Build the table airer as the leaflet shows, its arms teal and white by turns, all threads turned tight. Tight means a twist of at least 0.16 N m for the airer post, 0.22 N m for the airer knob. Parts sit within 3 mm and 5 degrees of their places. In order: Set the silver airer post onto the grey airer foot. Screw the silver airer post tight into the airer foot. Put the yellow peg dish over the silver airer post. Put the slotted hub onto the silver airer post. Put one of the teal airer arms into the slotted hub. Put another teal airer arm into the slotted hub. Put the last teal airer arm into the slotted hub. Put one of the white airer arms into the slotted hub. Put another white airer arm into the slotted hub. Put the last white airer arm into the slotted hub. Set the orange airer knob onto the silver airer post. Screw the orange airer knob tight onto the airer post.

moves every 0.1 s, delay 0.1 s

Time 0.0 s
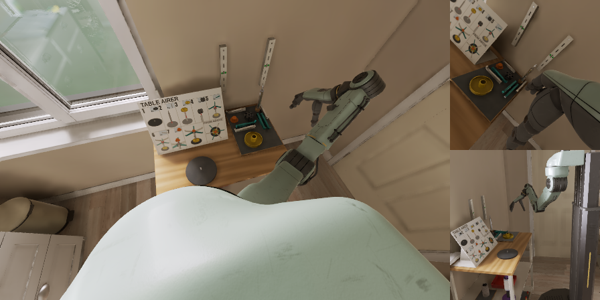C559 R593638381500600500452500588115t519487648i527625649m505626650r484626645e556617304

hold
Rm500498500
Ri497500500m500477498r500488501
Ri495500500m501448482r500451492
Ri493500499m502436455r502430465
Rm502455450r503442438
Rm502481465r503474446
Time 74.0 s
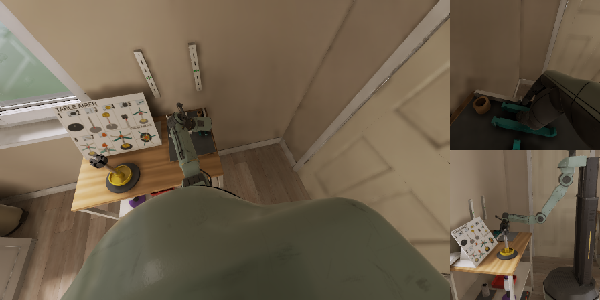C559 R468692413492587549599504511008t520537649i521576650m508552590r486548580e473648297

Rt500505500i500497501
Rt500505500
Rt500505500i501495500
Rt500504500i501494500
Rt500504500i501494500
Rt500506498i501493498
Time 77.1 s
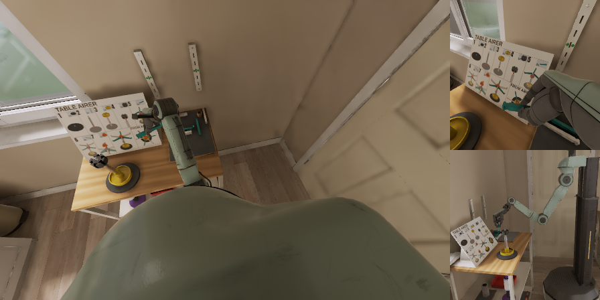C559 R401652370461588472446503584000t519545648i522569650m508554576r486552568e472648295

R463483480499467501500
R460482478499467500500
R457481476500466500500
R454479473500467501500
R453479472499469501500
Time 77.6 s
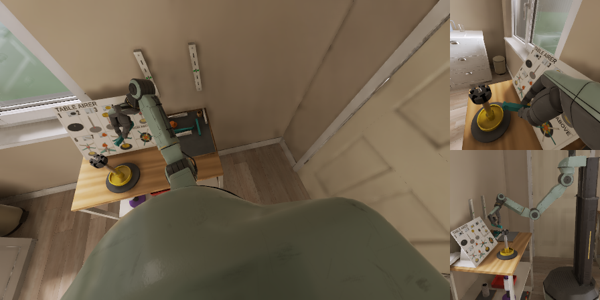C559 R379642356486588454406503535000t519545648i522569650m508554576r486552568e456632309

R456481474500474500500
R464486478500481500500
R478499485500490500500
R490511494500497501500t509538481i507463480
R498510499
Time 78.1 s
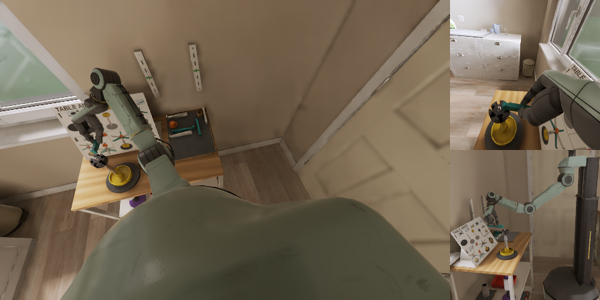C559 R364639346500588452400503505000t519545648i522569650m508554576r486552568e443620313

hold
hold
R500501500
hold
R500500500
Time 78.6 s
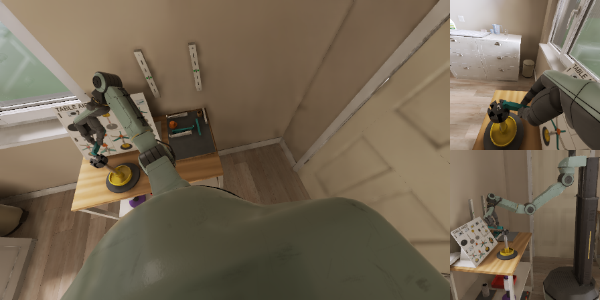C559 R364640346500588452400503505000t520545648i522569650m508554576r486552568e443620312

R500501500500499499500
R501504501501498499500
R501507501501498499500
R501508500
R500505500
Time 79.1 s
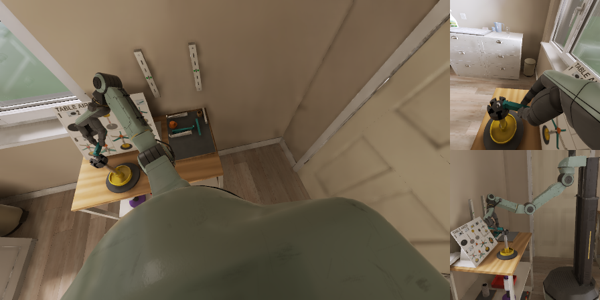C559 R364643346502588452400504503000t520545648i522569650m508554576r486552568e443620312

R500502500
hold
hold
R501508500
R501515500
R500511500
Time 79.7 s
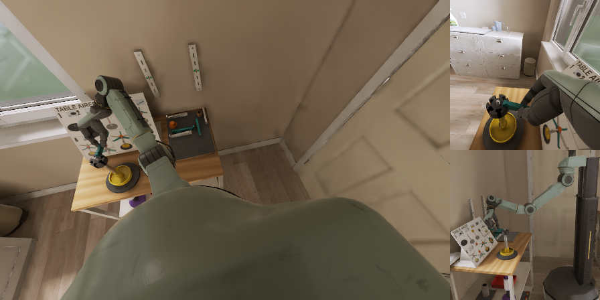C559 R364647346502588452400504503000t520545648i522569650m508554576r486552568e443621311

R500503500
hold
hold
R506499500500509500500
R512500500500518500500
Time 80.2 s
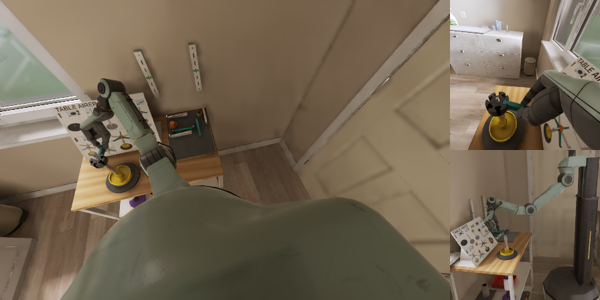C559 R365647346499588452400504509000t520545648i522569650m508554576r486552568e445624310

R517501499500522500500
R517499497500523500500
R517500495500525500500
R517501493500527500500
R517500491500527500500
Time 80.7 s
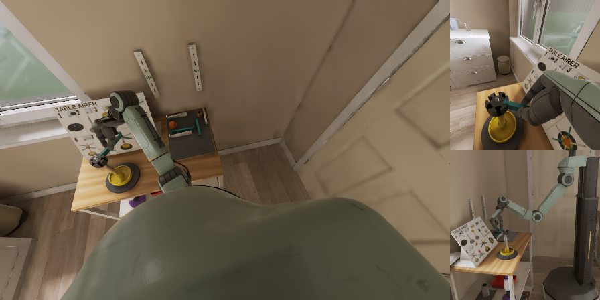C559 R373647345477588458415503553000t521545648i522569650m508554576r486552568e457643296

R516500489499527500500
R514501487499527500500
R513501485500527499500
R511500485500527499500
R509500484500527499500
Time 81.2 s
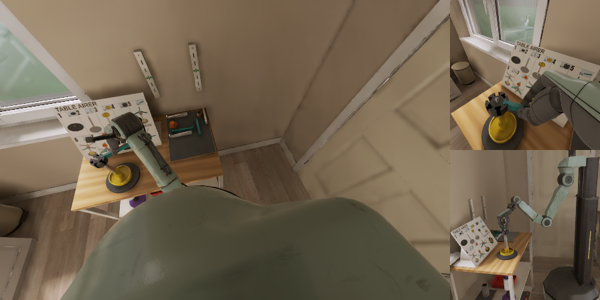C559 R381647338459588475454503589000t521545648i522569650m508554576r486552568e464654278

R508501482500527499500
R506501481500527499500
R503501483500525499500
R501501485499521499500
R500500490499514499500
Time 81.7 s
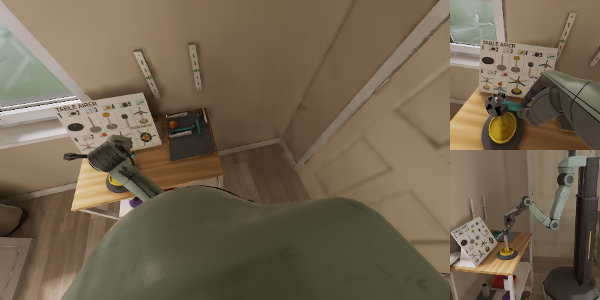C559 R383647330452588497501504600000t521545648i522569650m508554576r486552568e464658266

hold
hold
hold
hold
Rt504526490i505474489
R500501500t501506498i501494498
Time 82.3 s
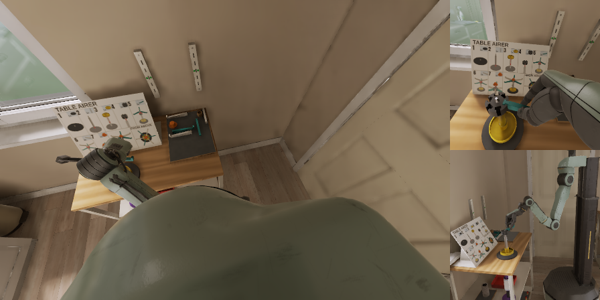C559 R383647329452588499506504600000t521545648i522569650m508554576r486552568e463658265

Rt500499500i500501500
R500500500
hold
Rt501500500i500500499
Rt501497500i500503500
